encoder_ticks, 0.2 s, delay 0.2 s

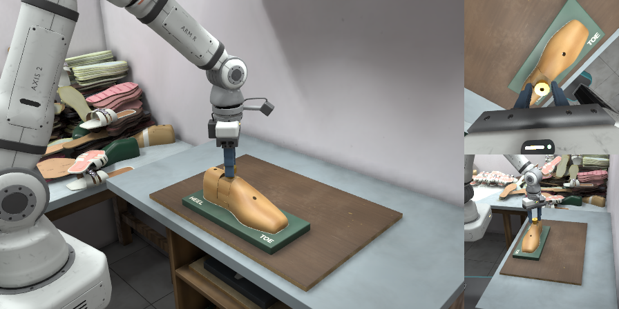R joints 21 18 116 0 46 -143, 484 -161 129, 0 0 -100, -84 -54 0, 40. Torso joints 494. Camera -254 -734 568, 73 56 -40, 60 -80 -4
2283,2257,3363,2046,2574,420,40,494

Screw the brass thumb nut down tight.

2285,2256,3365,2049,2573,154,2,494
